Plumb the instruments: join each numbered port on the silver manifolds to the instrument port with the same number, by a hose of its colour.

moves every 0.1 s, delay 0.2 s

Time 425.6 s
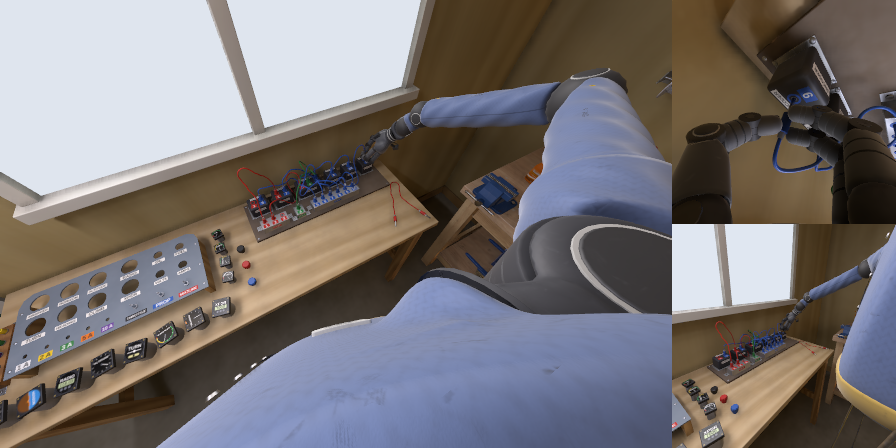C557 R539686482449579534477526406005t500486658i515514660m485514660e635562372 E476557

R502500498
hold
hold
Rt500505497i500499500m500492496
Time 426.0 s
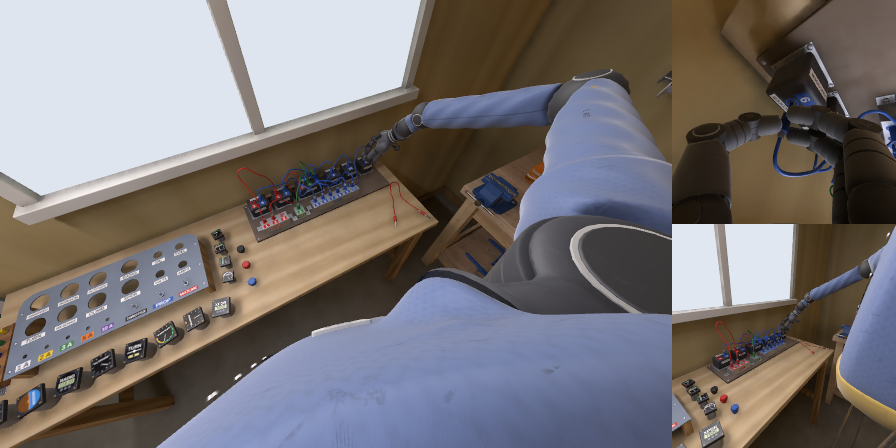C557 R540687482448579534477526406005t500486659i515512659m485514660e636562371 E476557

Rt500507496i500497499
R500500499t500512493i500493497m500487494
R500502499t500517488i500490494m500482491
R500504499t500519486i500490494m500480489
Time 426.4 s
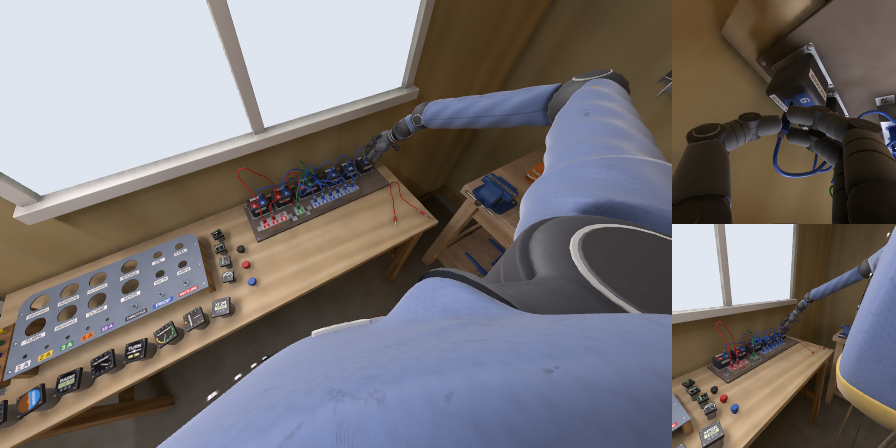C557 R540687482448579534477526406004t500486659i515511658m485514660e636562371 E476557

R500505498
R501506497t500519487i500495498m500477488
R501507497
R501509498
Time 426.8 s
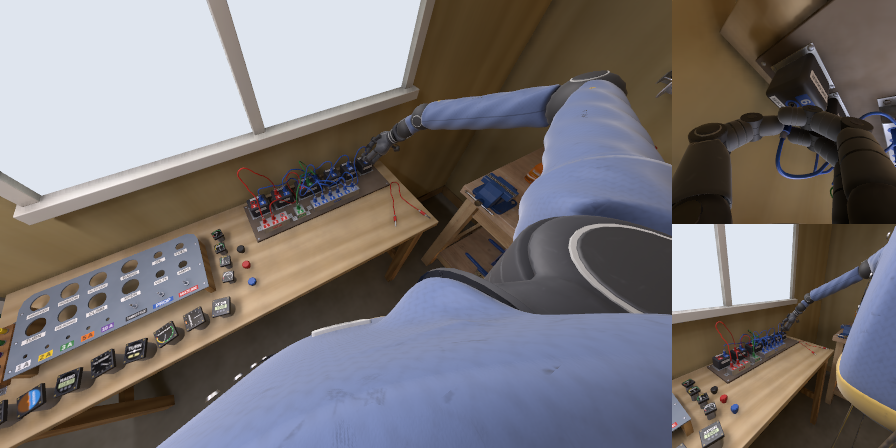C557 R540688482448578534477526406000t500488658i515502653m485515661e635563372 E476557

R501510498499500498500
R501508497497500495500
R501508496494500491500
R501509497493500488500
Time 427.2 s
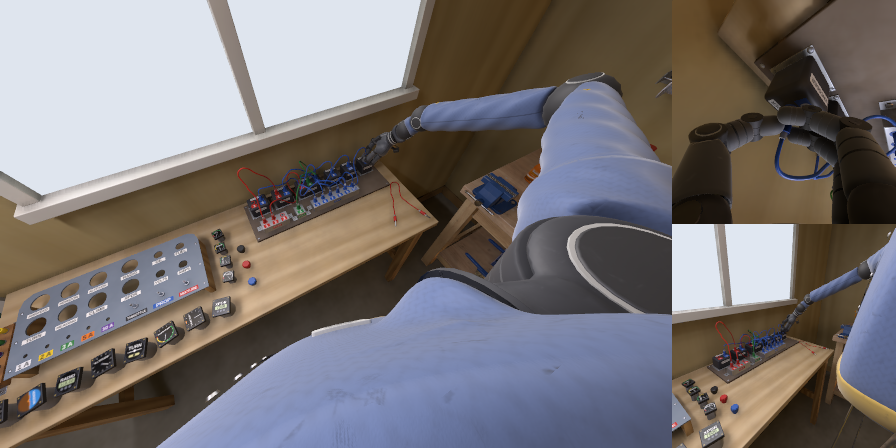C557 R540690483448579534477526406000t500489658i515502654m485515662e634564373 E476557

R501511497492500488500
R502512496492500487500
R502514496492500488500
R502514496495500492500
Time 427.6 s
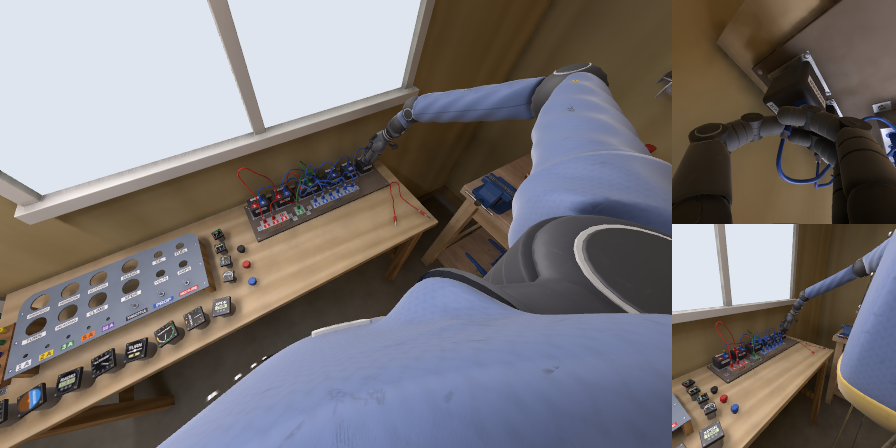C557 R540691483459587527480521404000t500489657i515502654m485515661e627561378 E476557

R503511496
R503509496
R502512497
R501514497
